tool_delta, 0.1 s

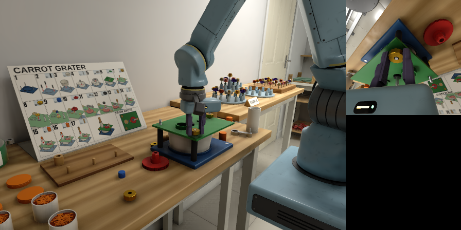R 54 219 609, 0 100 0, -95 0 -31, 25. Camera 328, 0 28 96, 100 -2 0

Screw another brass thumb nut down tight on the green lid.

R491498500500500558492
